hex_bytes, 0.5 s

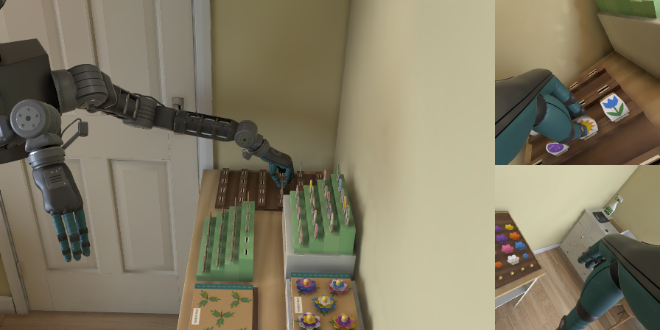R -318 688 860, 0 100 0, 48 0 -88, 96, tips 15 -12 123, 21 106 124, 4 106 125, -13 107 122. L 133 1097 1651, 12 99 -1, -99 12 5, 0, tips 15 -38 125, 24 -52 126, 6 -53 125, -10 -40 65. Base. Camera 1151, 1 53 85, 100 -1 0

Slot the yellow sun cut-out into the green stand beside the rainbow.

8008008008008008000008008008008008008008008008008008008008197E0611800800800FFF80D7F18047FE80D7FE8008008008007FF7CE800800800
